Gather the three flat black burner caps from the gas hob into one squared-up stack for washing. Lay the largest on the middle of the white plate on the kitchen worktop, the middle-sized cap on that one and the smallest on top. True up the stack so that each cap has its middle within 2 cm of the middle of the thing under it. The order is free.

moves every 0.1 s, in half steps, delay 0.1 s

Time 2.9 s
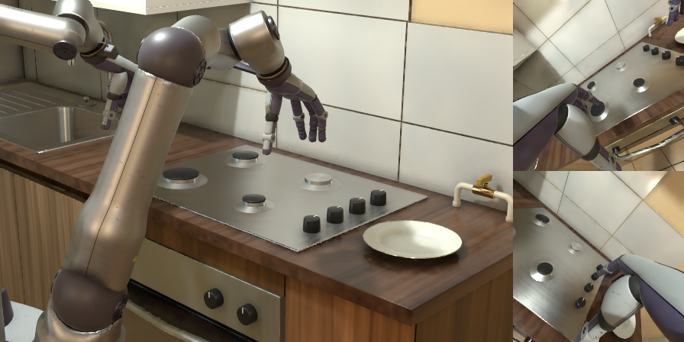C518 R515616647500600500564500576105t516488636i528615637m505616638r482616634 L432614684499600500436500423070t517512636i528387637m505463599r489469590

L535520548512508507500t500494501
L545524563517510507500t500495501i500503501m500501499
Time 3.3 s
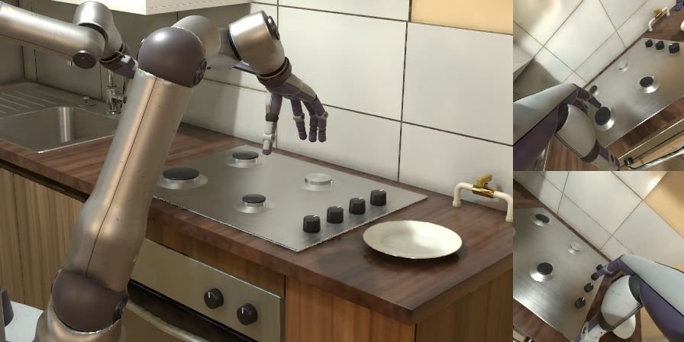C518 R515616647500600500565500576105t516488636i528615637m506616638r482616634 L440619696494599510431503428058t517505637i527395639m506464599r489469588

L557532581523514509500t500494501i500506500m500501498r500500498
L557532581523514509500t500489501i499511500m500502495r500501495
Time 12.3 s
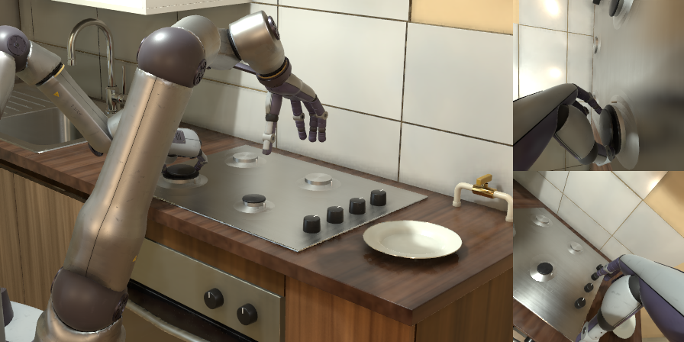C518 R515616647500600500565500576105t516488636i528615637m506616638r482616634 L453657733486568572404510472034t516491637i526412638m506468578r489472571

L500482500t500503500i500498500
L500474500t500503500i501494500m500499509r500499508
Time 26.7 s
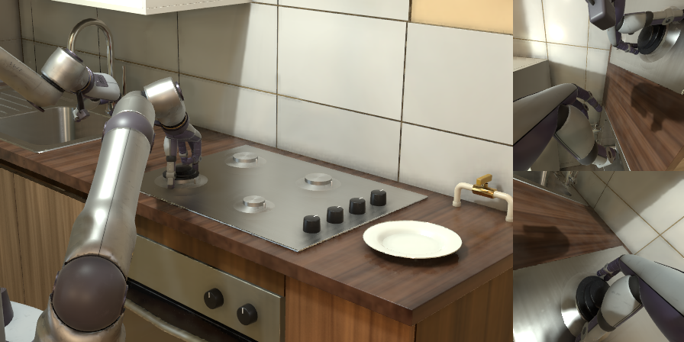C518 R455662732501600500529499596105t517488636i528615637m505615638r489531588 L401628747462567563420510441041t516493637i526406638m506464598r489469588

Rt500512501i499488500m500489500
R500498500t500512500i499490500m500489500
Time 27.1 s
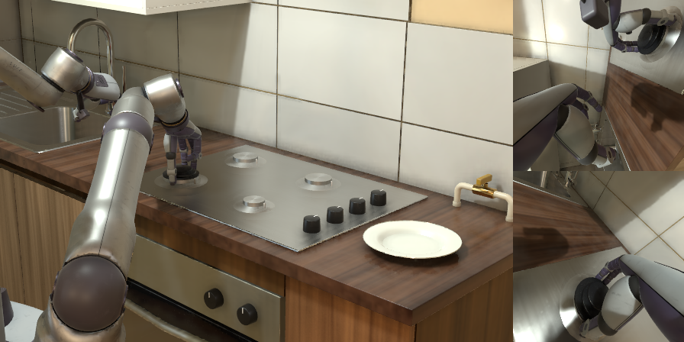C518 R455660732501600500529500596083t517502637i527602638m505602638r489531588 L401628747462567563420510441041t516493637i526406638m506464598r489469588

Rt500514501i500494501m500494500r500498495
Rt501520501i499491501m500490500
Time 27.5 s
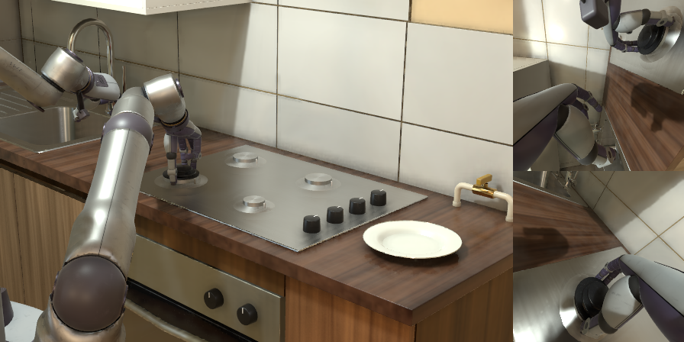C518 R455660732501600500529499596080t517504638i527602639m505601638r489529584 L401628747462567563420510441041t516493637i526406638m506464598r489469588

Rr500499495
Rr500499495
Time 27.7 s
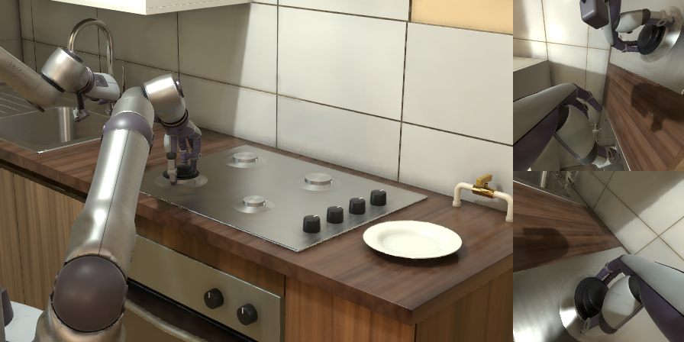C518 R455660732501600500529499596080t517504638i527601639m506601638r489529581 L401628747462567563420510441041t516493637i526406638m506464598r489469588

R500496500r500499495
R499486494r500499495
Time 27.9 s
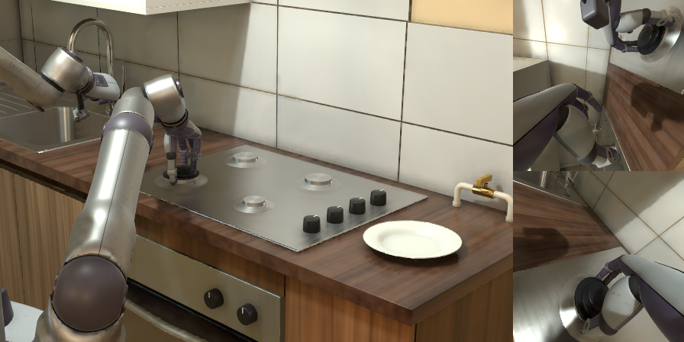C518 R455660732501600500529499596080t517504637i527601638m506600638r489528578 L401628747462567563420510441041t516493637i526406638m505464598r489469588

R501472488m500491499r500500495
R513454475
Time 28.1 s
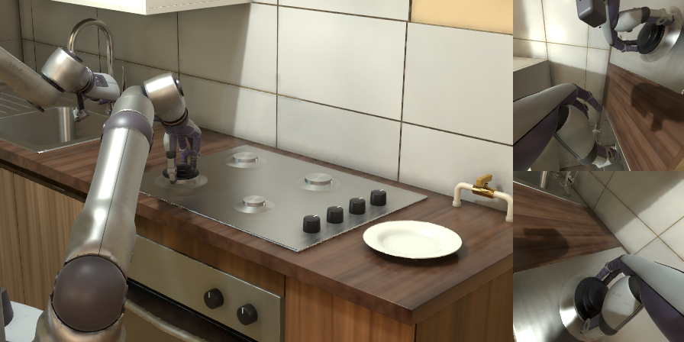C518 R455659732501600500529500596080t517504637i527601638m506600638r489527574 L401628747462567563420510441041t516493637i526406638m506464598r489469588

R530444460t500518500r500501497
R554450443
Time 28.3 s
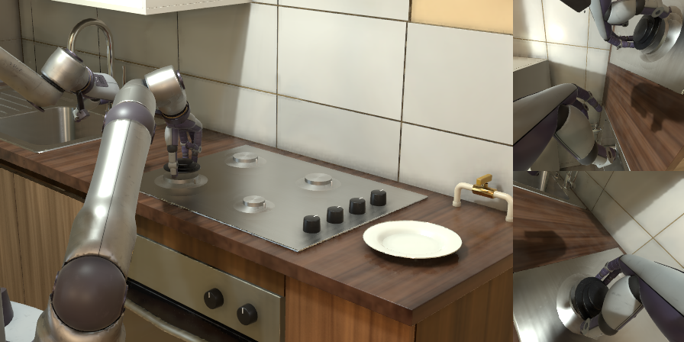C518 R457654728501600500529499596080t517504637i527601638m506600638r489528572 L401628747462567563420510441041t516493637i526406638m505464598r489469588

R570468435
R582484432
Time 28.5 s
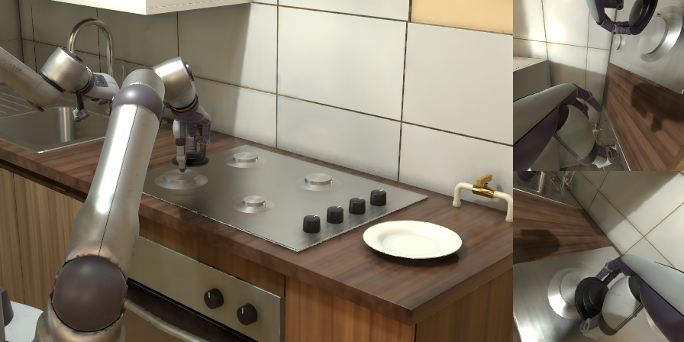C518 R462650724501600501529499596080t517504637i527601638m505600638r489528571 L401628747462567563420510441041t516493637i526406638m506464598r489469588

R585492431
R587498432
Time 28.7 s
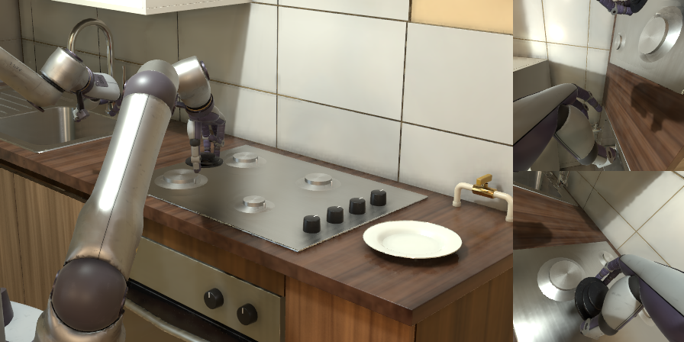C518 R473648714501600501529499596080t517504637i527601638m505600638r489528571 L401628747462567563420510441041t516493637i526406638m505464598r489469588

R586498434
R587498435
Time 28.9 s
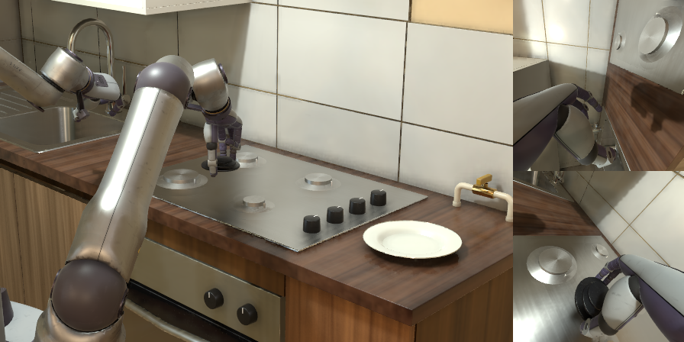C518 R482648707501600501529499596080t517504637i527601638m506600638r489528571 L401628747462567563420510441041t516493637i526406638m505464598r489469588

R586498434
R586498434
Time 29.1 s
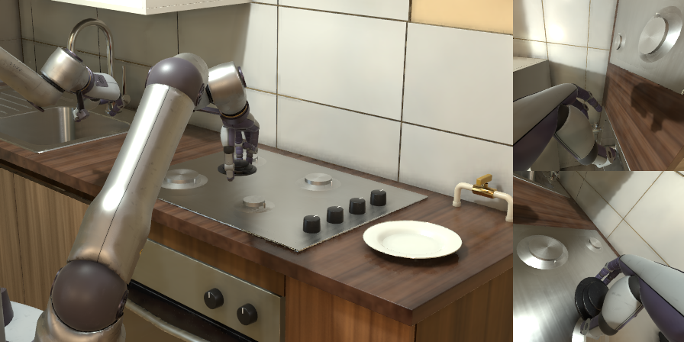C518 R492647700501600501529499596080t517504637i527601638m505600638r489528571 L401628747462567563420510441041t516493637i526406638m505464598r489469588

R586498434
R587498435
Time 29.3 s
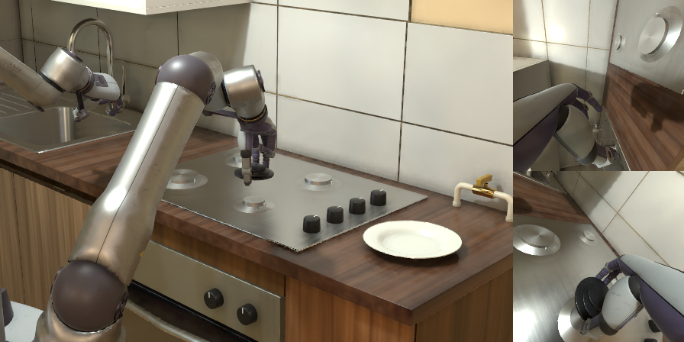C518 R501647693501600501529499596080t517504637i527601638m506600638r489528571 L401628747462567563420510441041t516493637i526406638m505464598r489469588

R587498435
R586498434
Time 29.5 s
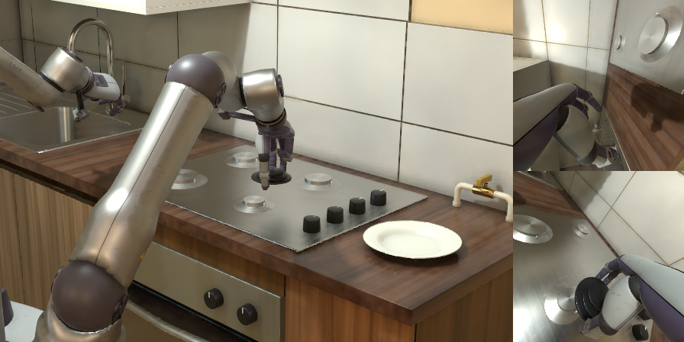C518 R508648687501600501529499596080t517504637i527601638m505600638r489528571 L401628747462567563420510441041t516493637i526406638m506464598r489469588

R586498434
R588498433
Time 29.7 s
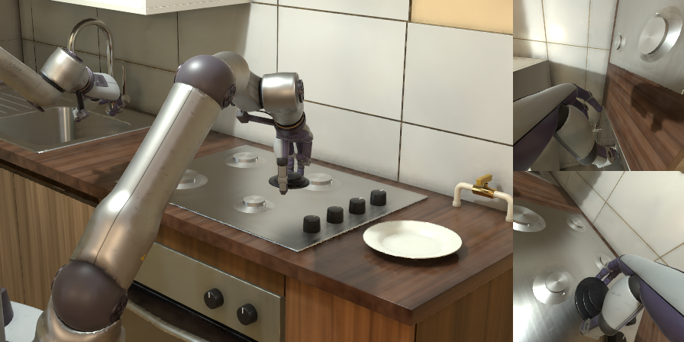C518 R517648680501600501529499596080t517504637i527601638m506600638r489528571 L401628747462567563420510441041t516493637i526406638m506464598r489469588

R588498433
R586496434
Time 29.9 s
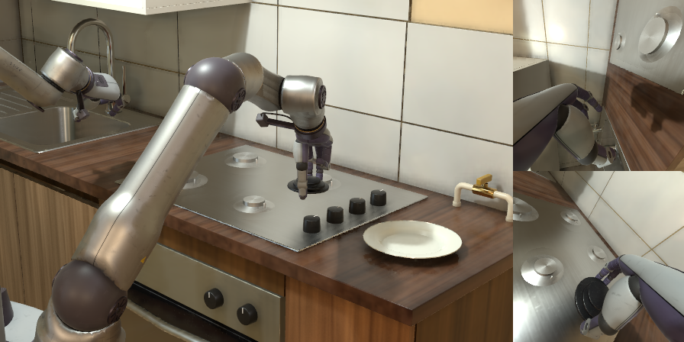C518 R529648671501600501529499596080t516504637i527601638m506600638r489528571 L401628747462567563420510441041t516493637i526406638m505464598r489469588

R585496435
R585498435499500502500
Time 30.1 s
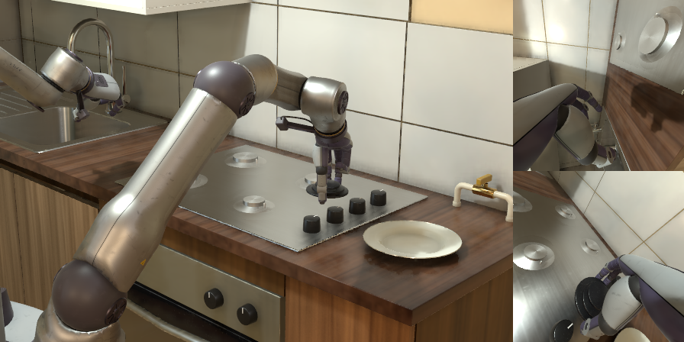C518 R539647664501600501529499596080t517504637i527601638m506600638r489528571 L401628747462567563420510441041t516493637i526406638m505464598r489469588

R586500434
R586500434
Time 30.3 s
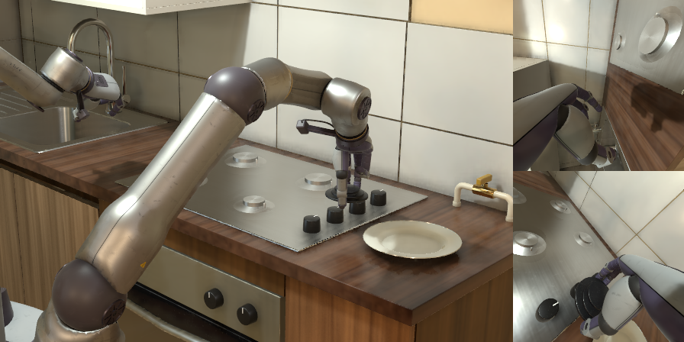C518 R548647657500600501529499596080t516504637i527601638m506600638r489528571 L401628747462567563420510441041t516493637i526406638m505464598r489469588

R587498435
R585502435
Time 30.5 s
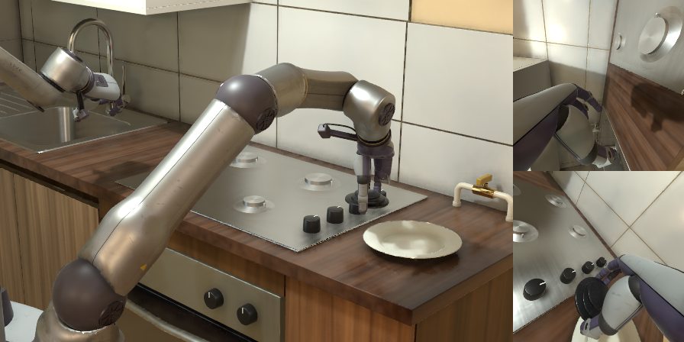C518 R557647649500600501529499596080t516504637i527601638m506600638r489528571 L401628747462567563420510441041t516493637i526406638m505464598r489469588

R581508438
R571518448
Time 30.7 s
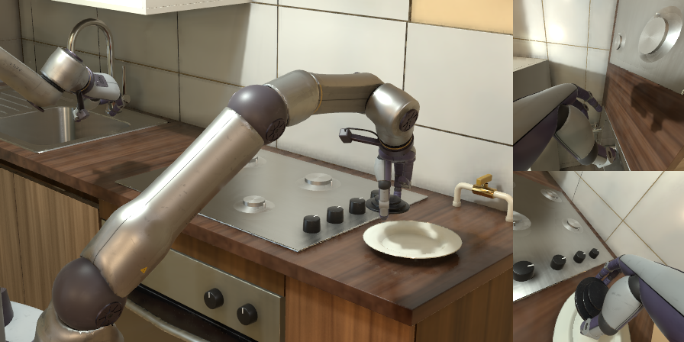C518 R566648642500600501529499596080t516504637i527601638m505600638r489528571 L401628747462567563420510441041t516493637i526406638m506464598r489469588

R554526460
R532532476
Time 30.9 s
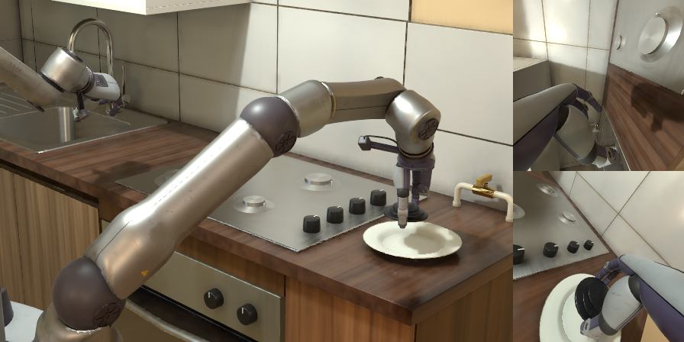C518 R574650637500600501529499596080t516504637i527601638m505600638r489528571 L401628747462567563420510441041t516493637i526406638m505464598r489469588

R513530489
R504518498
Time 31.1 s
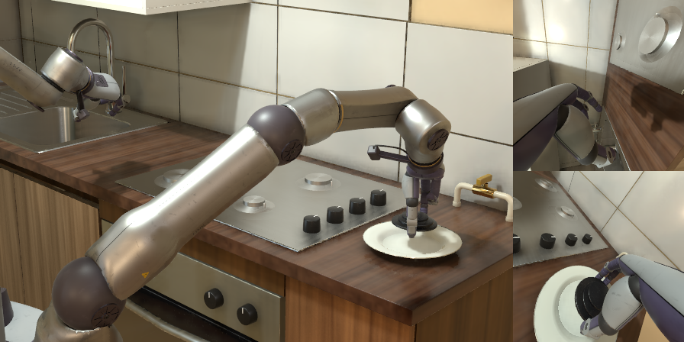C518 R576653635500600501529499596080t516504637i527601638m505600638r489528571 L401628747462567563420510441041t516493637i526406638m506464598r489469588

R501504498
hold
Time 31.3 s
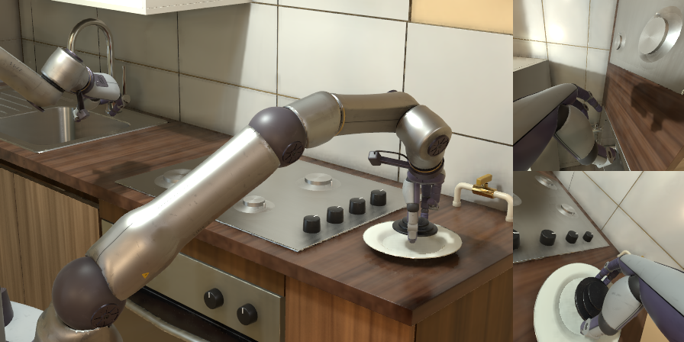C518 R577655634500600501529500596080t516504637i527601638m506600638r489528571 L401628747462567563420510441041t516493637i526406638m505464598r489469588

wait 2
R497502500501498498500
R496508502
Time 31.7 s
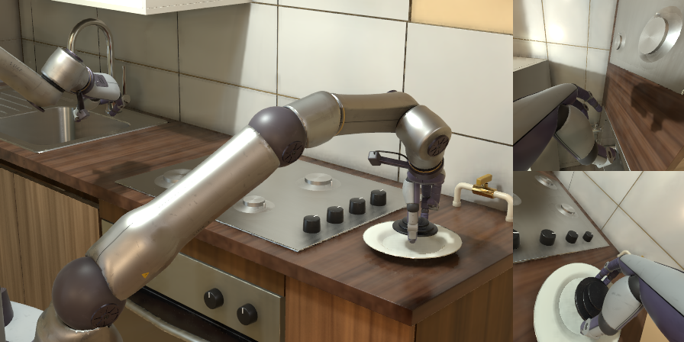C518 R577655634500600500529500596080t516504637i527601638m505600638r489528571 L401628747462567563420510441041t516493637i526406638m506464598r489469588

R496510502
R496510502
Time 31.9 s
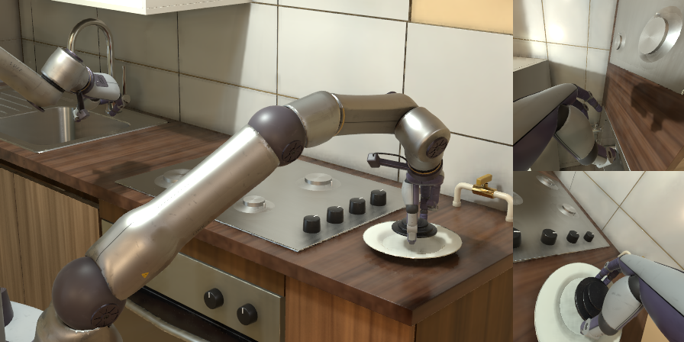C518 R576656635501600501528499596080t516504637i527601638m506600638r489528571 L401628747462567563420510441041t516493637i526406638m506464598r489469588

R497508500
R498508499
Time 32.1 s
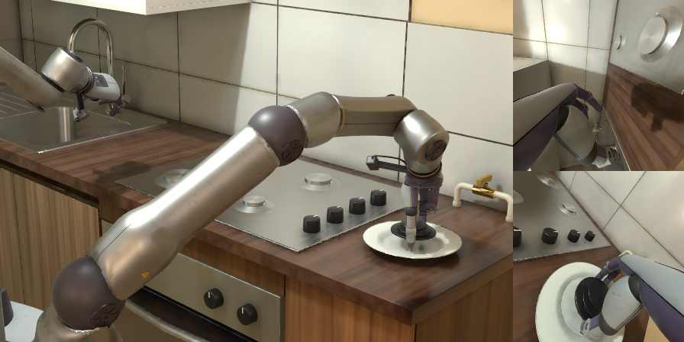C518 R576658635501600501529499596080t516504637i527601638m505600638r489528571 L401628747462567563420510441041t516493637i526406638m506464598r489469588

R500510500
R500510500
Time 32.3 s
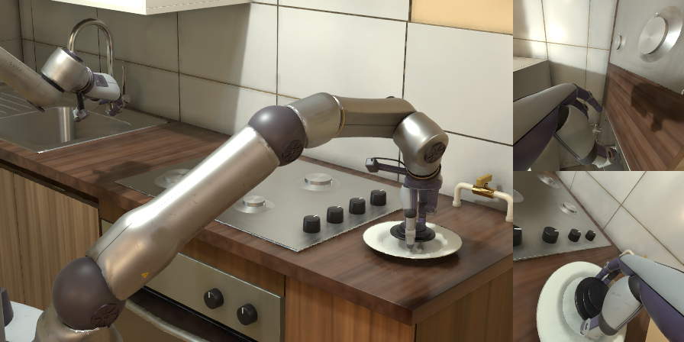C518 R576659635501600501529499596080t516504637i527601638m506600638r489528571 L401628747462567563420510441041t516493637i526406638m506464598r489469588

R500510500
R500510500
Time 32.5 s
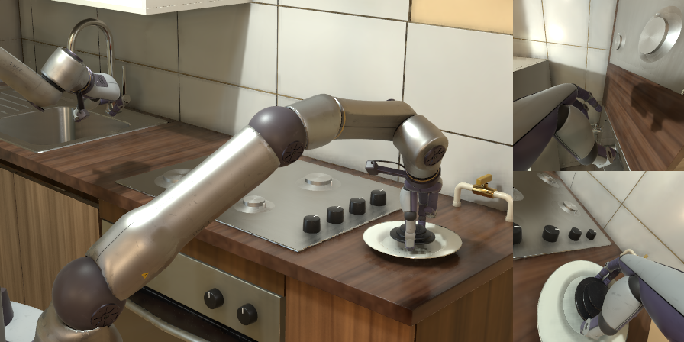C518 R576660635501600501529499596080t516504637i527601638m506600638r489528571 L401628747462567563420510441041t516493637i526406638m506464598r489469588

R500510500
R500508500
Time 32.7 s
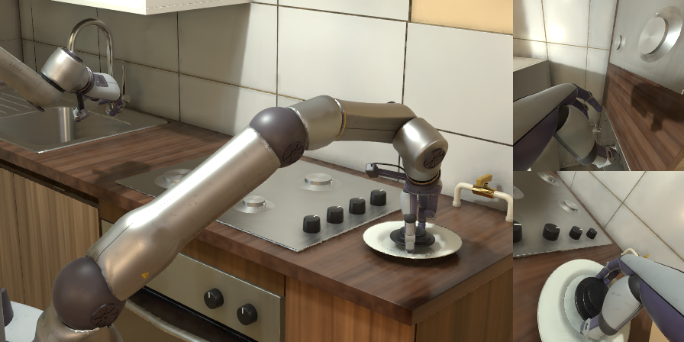C518 R576661635501600501529499596080t516504637i527601638m505600638r489528571 L401628747462567563420510441041t516493637i526406638m506464598r489469588

R500508500t502518500
R500498500
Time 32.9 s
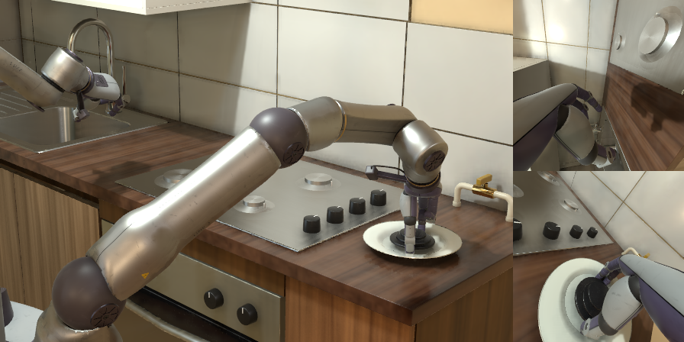C518 R576662635501600501529499596080t516504637i527601638m505600638r489528571 L401628747462567563420510441041t516493637i526406638m506464598r489469588

hold
hold
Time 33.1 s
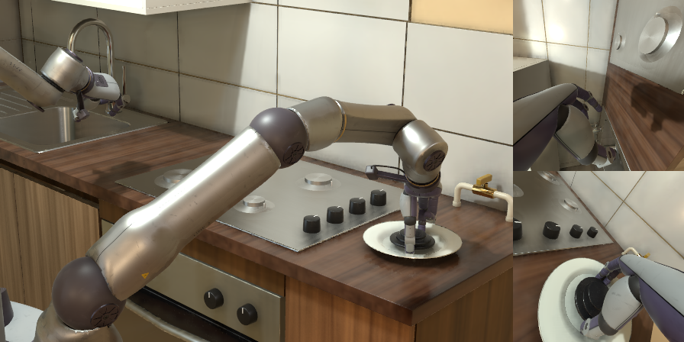C518 R576662635500600500529500596080t517504637i527601638m505600638r489528571 L401628747462567563420510441041t516493637i526406638m505464598r489469588

hold
hold
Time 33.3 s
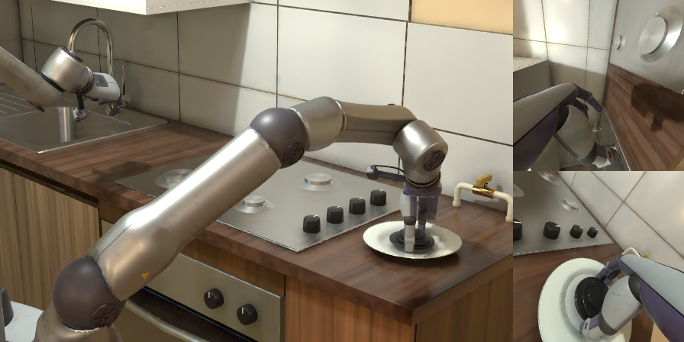C518 R576662635501600501529499596080t517504637i527601638m505600638r489528571 L401628747462567563420510441041t516493637i526406638m505464598r489469588

hold
Rt500511501i500495501m500495500
Rt500502500i500499500m500499500
Rt500499500i500501500m500501500
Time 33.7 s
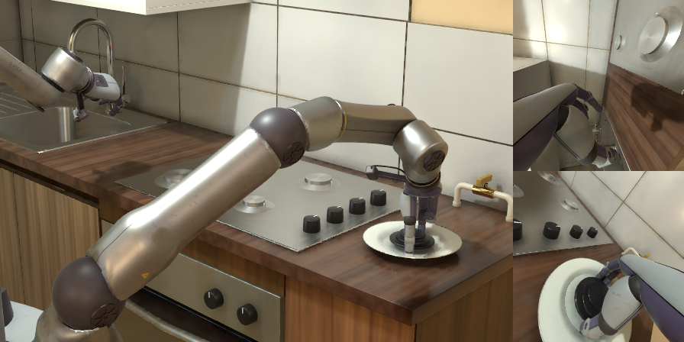C518 R576662635501600501529499596080t517504637i527601638m505600638r489528571 L401628747462567563420510441041t516493637i526406638m505464598r489469588

Rt500499500i500501500m500501500
Rt500498500i500502500m500502500
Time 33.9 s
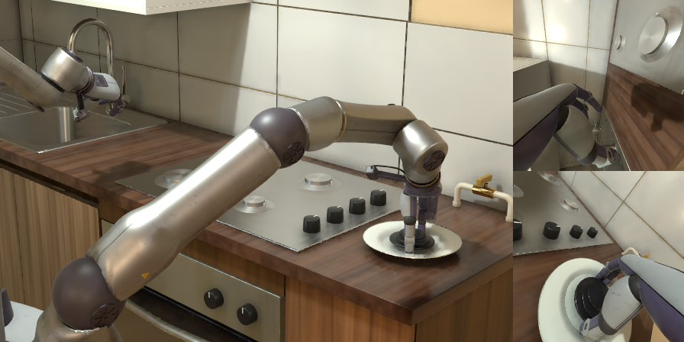C518 R576662635501600501529499596082t517502637i527602638m506601638r489528571 L401628747462567563420510441041t516493637i526406638m506464598r489469588

Rt500497500m500503500r500500507
R500498500r500501510
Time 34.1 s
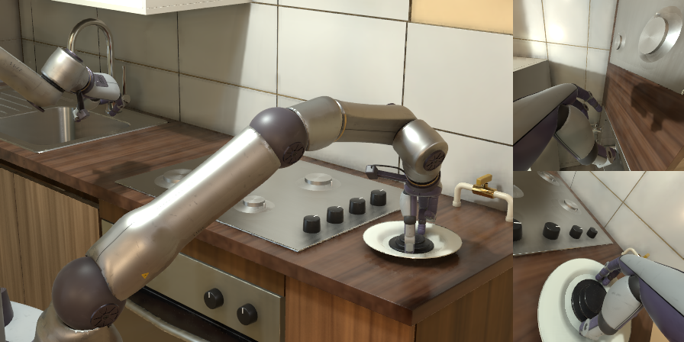C518 R576662635501600501529499596084t517502637i527603638m505602638r489528571 L401628747462567563420510441041t516493637i526406638m505464598r489469588

R498488499t499497500r500501510
R497474498r500501506
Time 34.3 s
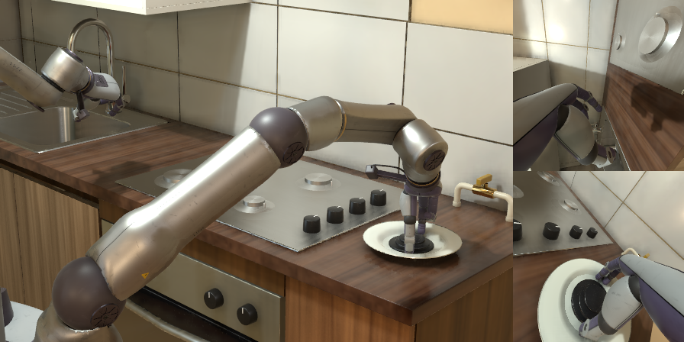C518 R576661635501600501529499596086t517501637i527604638m505604638r489528577 L401628747462567563420510441041t516493637i526406638m506464598r489469588

R490456493r500501504
R483440490t500496500i500504500m500504500r500501504
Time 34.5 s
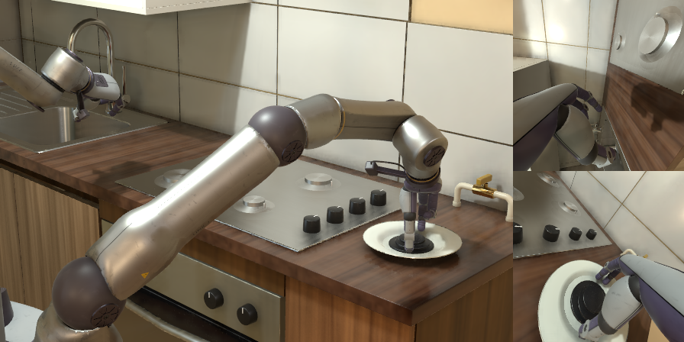C518 R575659635501600501529499596088t517499637i527604638m506604638r489529582 L401628747462567563420510441041t516493637i526406638m506464598r489469588

R471426482t500491499i501509500m500510500r500501504
R460424473t500490498i501507500m500511500r500501504
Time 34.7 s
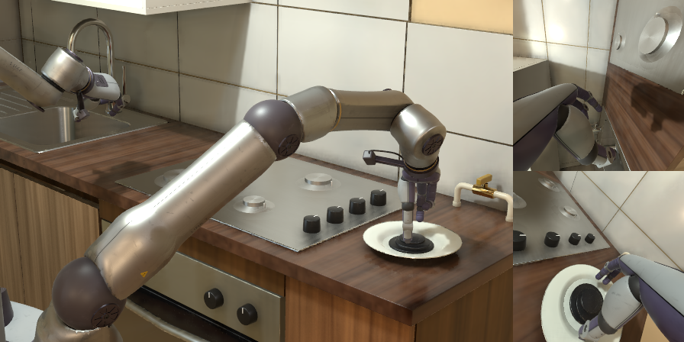C518 R574652633501600501529499596090t516498637i527605638m505605638r489530584 L401628747462567563420510441041t516493637i526406638m505464598r489469588

R454426468i500505500
R452436467t500497499i500504499
